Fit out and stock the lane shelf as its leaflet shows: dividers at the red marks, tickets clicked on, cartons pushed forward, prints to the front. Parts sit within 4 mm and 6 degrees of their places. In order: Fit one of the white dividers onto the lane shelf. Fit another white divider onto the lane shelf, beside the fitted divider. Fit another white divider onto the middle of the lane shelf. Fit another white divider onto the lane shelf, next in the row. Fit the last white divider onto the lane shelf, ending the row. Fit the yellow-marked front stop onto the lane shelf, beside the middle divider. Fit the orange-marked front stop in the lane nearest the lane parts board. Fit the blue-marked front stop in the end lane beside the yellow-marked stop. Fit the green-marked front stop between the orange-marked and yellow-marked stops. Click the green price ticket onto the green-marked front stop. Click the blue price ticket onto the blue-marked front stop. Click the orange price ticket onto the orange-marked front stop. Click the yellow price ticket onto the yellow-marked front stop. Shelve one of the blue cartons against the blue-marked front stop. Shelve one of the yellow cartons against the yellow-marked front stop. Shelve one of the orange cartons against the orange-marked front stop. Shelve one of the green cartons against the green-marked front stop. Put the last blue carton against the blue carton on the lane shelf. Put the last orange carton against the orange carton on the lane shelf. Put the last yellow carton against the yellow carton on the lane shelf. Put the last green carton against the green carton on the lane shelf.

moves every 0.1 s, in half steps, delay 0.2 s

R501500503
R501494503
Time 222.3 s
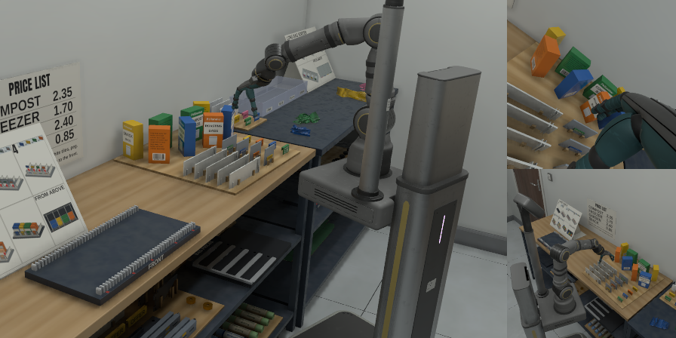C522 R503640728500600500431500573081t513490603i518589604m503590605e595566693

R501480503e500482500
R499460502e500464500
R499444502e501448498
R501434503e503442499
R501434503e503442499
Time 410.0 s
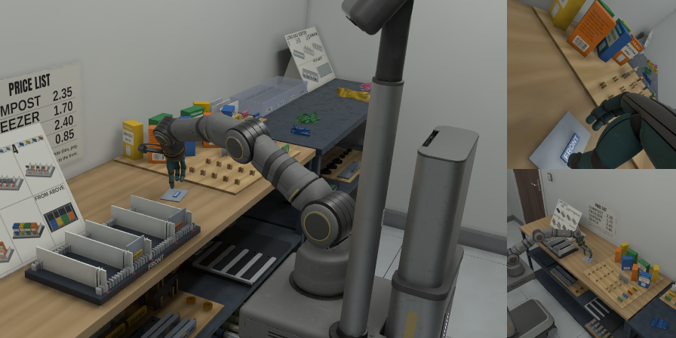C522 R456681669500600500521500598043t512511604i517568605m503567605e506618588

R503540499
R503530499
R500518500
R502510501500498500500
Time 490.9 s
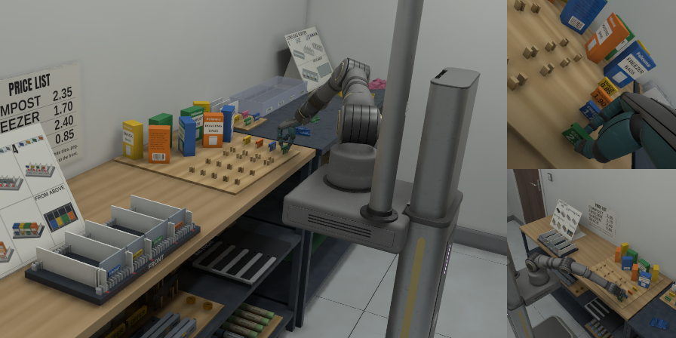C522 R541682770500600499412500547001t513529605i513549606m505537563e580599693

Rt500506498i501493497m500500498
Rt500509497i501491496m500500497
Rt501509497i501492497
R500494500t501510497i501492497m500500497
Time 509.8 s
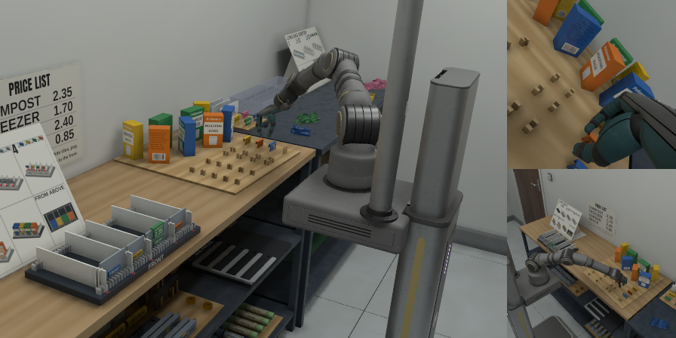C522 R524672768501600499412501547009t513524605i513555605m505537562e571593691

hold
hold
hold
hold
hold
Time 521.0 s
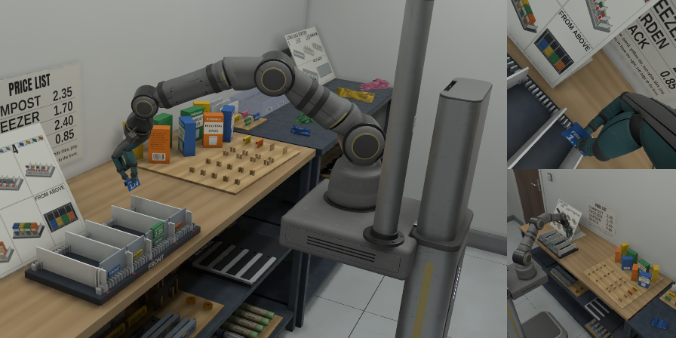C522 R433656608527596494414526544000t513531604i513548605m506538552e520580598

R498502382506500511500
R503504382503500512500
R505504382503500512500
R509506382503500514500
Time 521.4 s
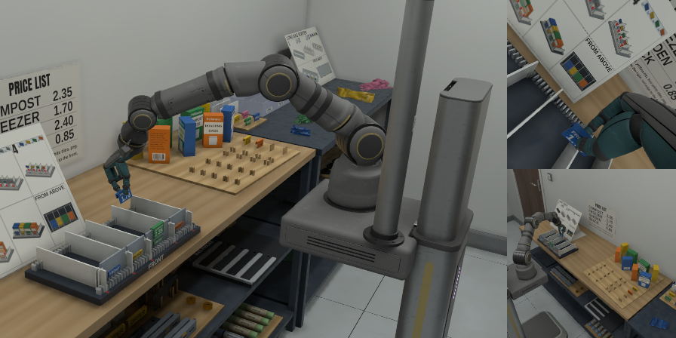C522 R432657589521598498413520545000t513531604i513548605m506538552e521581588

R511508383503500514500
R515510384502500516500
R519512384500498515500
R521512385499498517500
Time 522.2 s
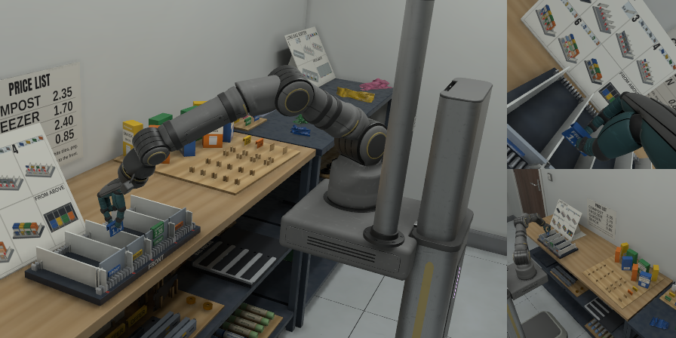C522 R436660553505600499411505545000t513531604i513548605m506538552e528583569

R514508441501500509500
R508504466
hold
R502500494
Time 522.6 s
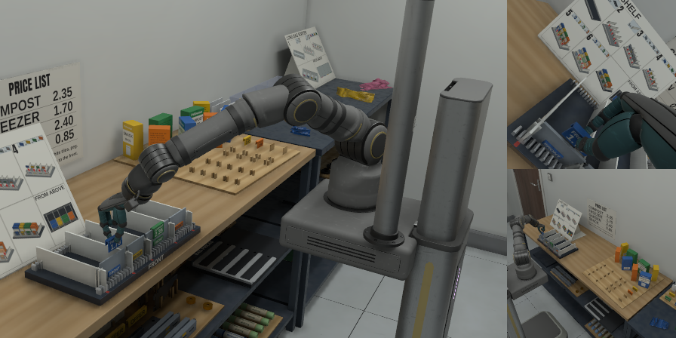C522 R438662542499600500411500545000t513530604i513548605m506538552e530586563

hold
hold
hold
hold
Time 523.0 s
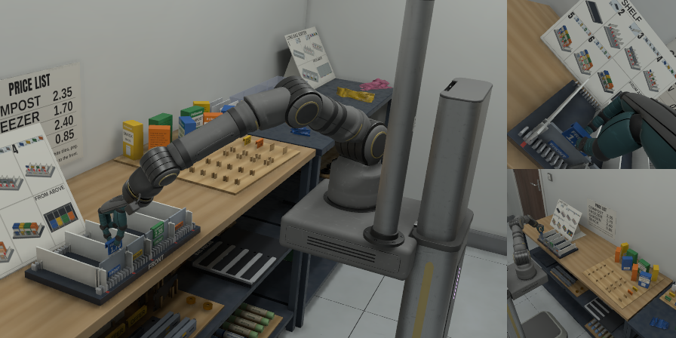C522 R439662541499600500410499545000t513530604i513548605m506538552e530586563

hold
hold
R500498504
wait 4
R501508503
R503516503498498499500
R503522503
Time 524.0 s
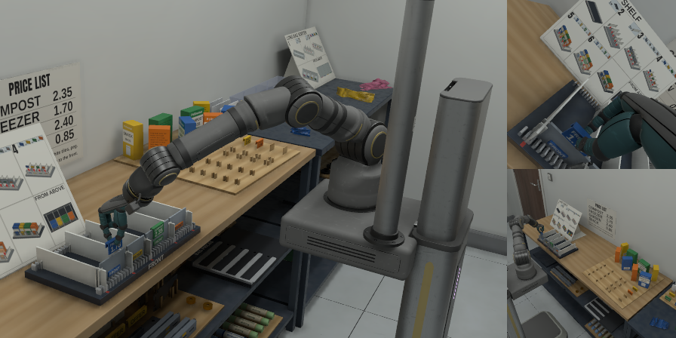C522 R439662541499600500410499545000t513530604i513548605m506538552e530586563

R501524503
R501524503500500500500
R499524502
R493518506
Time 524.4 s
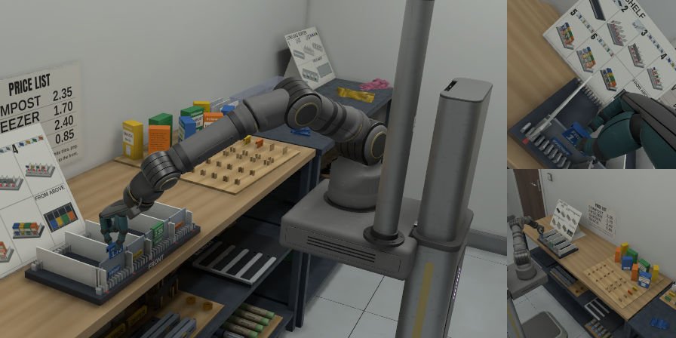C522 R439666541499600499410500544000t513530604i513548605m506538552e530587563

R488512508
R488512508
R493516506
R498516504
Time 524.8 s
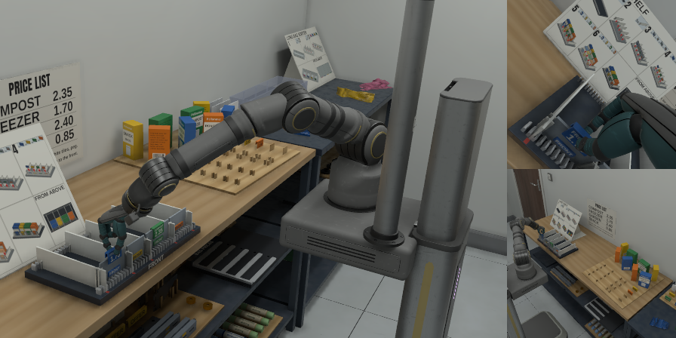C522 R438668542499600500410500544000t513531604i513548605m506538552e529590562

R502512501
hold
hold
hold
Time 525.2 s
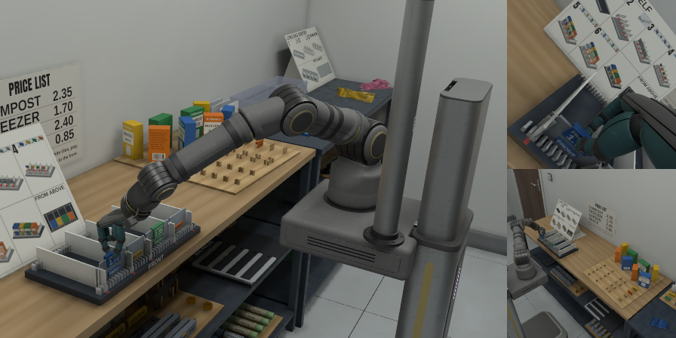C522 R437670542499600499410500544000t513530605i513548605m506538552e528591562

hold
Rt502517493i503483492m500499502
Rt504529485i506472483
R499506502t505537478i507465475m500499501
R499512502t505536478
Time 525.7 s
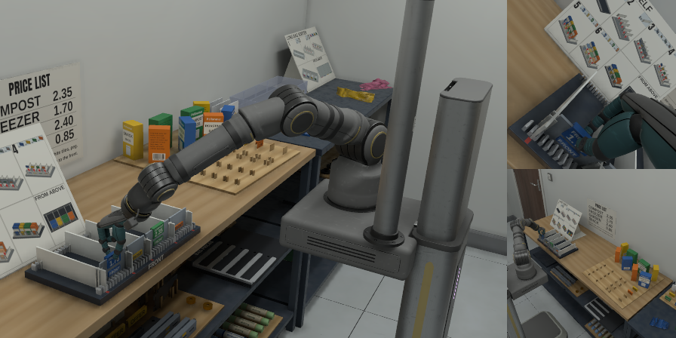C522 R437671542499600500410500544000t514531604i517547605m506538553e528591562

R501516503m500500499
R501518503
R501522503
R501524503
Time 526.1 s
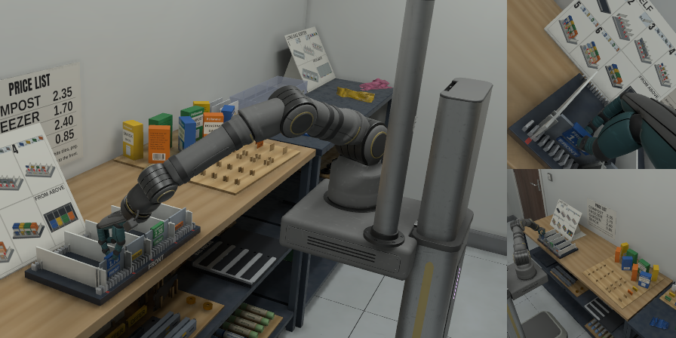C522 R437671542499600499410499544000t513532604i514547605m506537554e528592562

hold
Rt506536477i508466476
hold
R501518503
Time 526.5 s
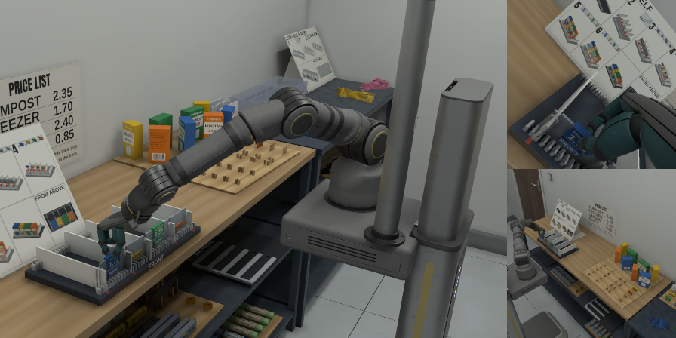C522 R437672542498600499410499544000t512532604i514547605m506537553e528592562

R501510503
R501500503
R501494503
R501488503
R501484503
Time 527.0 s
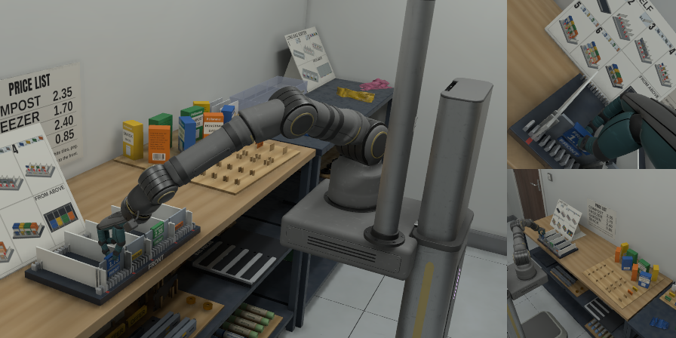C522 R437671542499600499410499544000t512532604i514547605m506537553e528592562

R501482503
hold
R501492503
hold
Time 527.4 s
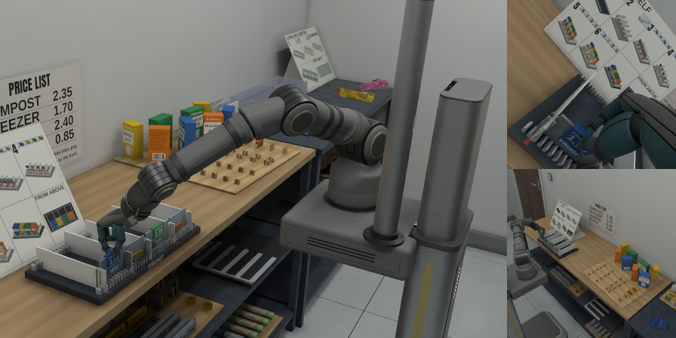C522 R437670542499600499410499544000t512532604i514547605m506537553e528590562

hold
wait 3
R501504503
R501510503
R501514503
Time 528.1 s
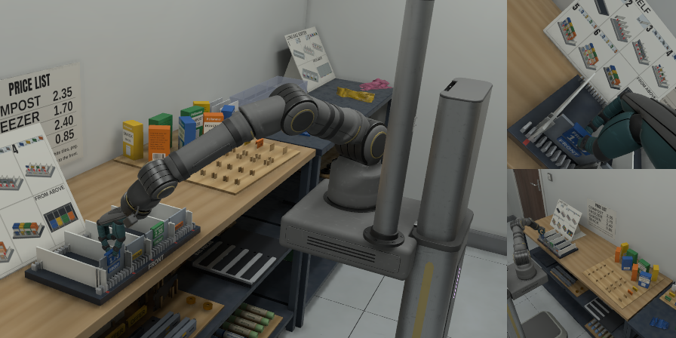C522 R437669542499600499410499544000t512532604i514547605m506537553e528590562

R499514502
hold
hold
hold
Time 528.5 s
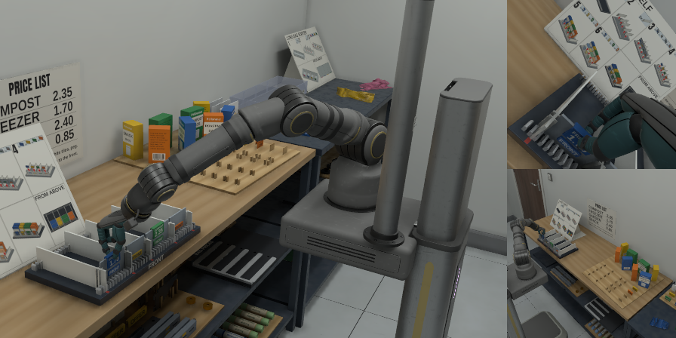C522 R437671542499600500410499544000t512532604i514547605m506537553e528591562

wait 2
Rt503520491i504481491
Rt500501500i500499500
Rt500499500i500501500
Rt500499500i500501500
Rt500499499i500501499
Rt500498500i500502500
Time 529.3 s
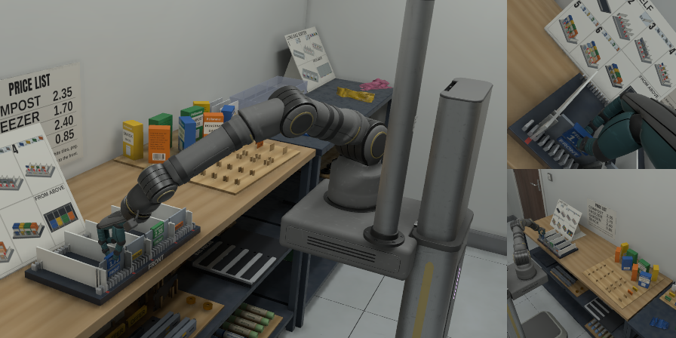C522 R437671542499600499410500544001t512530604i513549605m506537553e528591562

R501500503t501494500i500506500m500500502
Rt501494500i499506500m500499506
Rt501496500i500503500
Rm500500503
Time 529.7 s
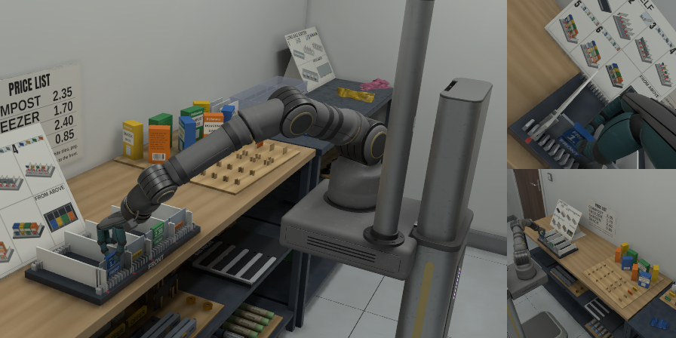C522 R437672542499600499410500544006t512526604i513553605m506537554e528592562

R500490500i500499500m500500502
R500476500m500499503
R502462501
R501454503m499500502
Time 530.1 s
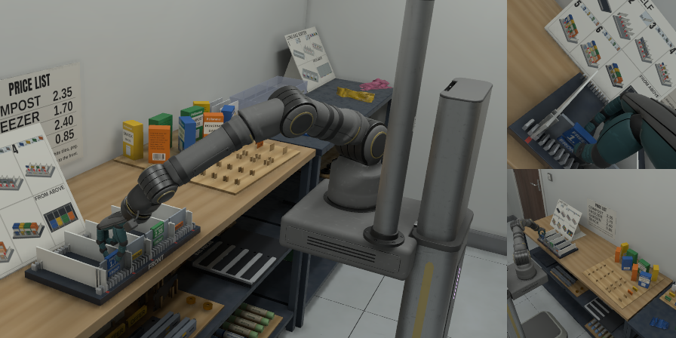C522 R437671542499600500410500544009t513524604i513555605m506536559e528591562

R501460503
R501474503
Rm500501501
hold
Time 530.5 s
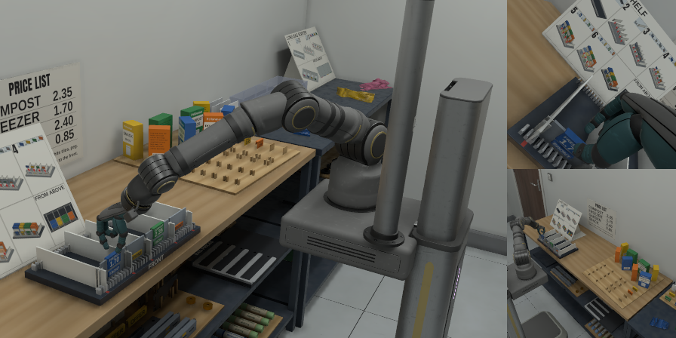C522 R437665542499600499410500544009t513523604i513554605m505536562e529588563

hold
hold
R498490519499500497500
R494480539500500496500
R488464573500502489500
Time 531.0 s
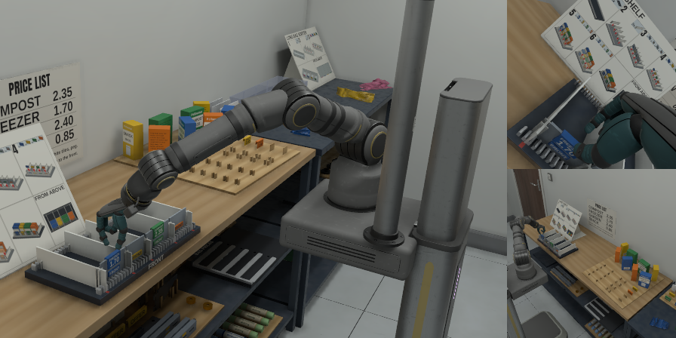C522 R438664542499600499410500544009t513523604i513554605m505537563e529587563

R484448602500502485500
R480436628500502480500
R481430646498502480500
R481428655499502478500
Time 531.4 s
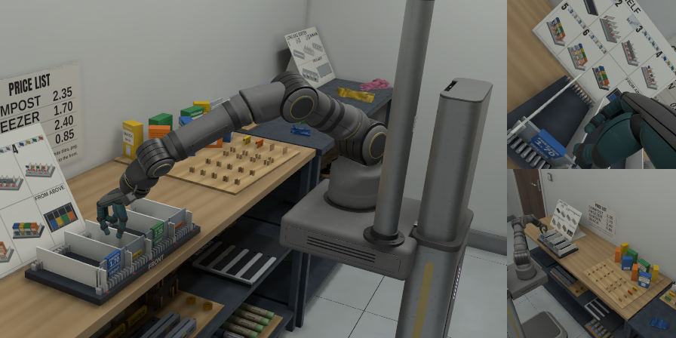C522 R436659553505600499411505545009t513523604i513554605m505537563e527582571

R485432661498502480500
R492438666496502479500
R498448671495500481500
R506458674493500482500
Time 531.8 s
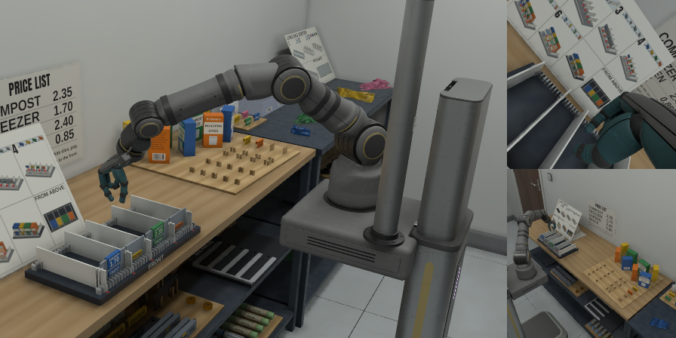C522 R434648576516599498412515546009t513523604i513554605m505537563e525577584

R513466678492500483500
R522474677488500486500
R526478677490500489500
R535484676489498491500
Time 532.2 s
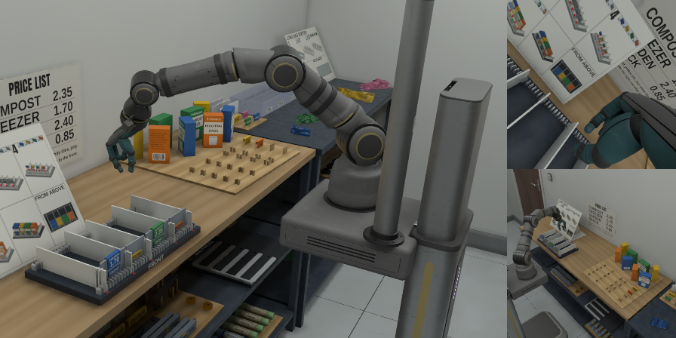C522 R435642603526597495414525545009t513523604i513554605m505537563e524575597

R542488675487498494500
R550494674488498497500
R557496670487500499500
R563500667488498502500
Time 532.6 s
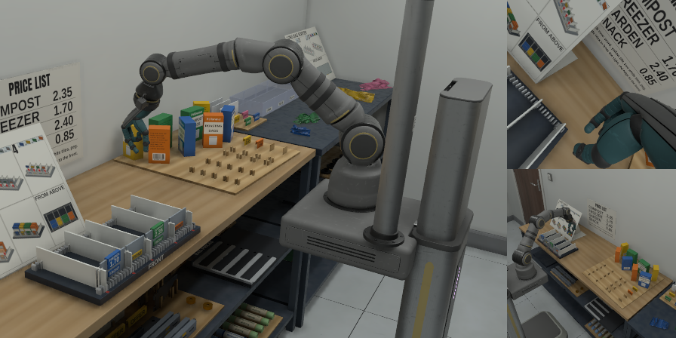C522 R440639630530595489415532542009t513523604i513554605m505537563e525574610

R571504665489500504500
R577508661492498508500
R582512659494500508500
R589516653495500511500
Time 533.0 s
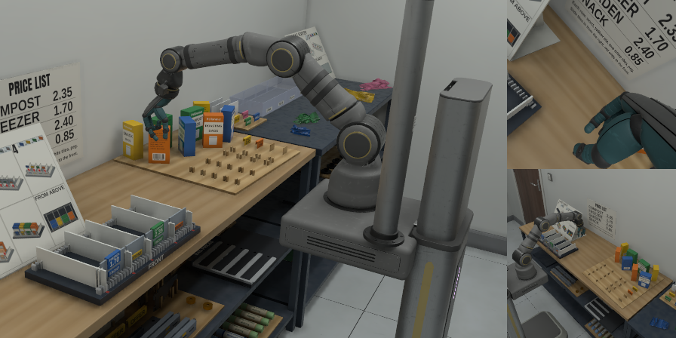C522 R450640655529594483415534540009t513523604i513554605m505537563e530573623

R595520649497500512500
R603524646499500513500
R607526642503500514500
R612532635504502515500
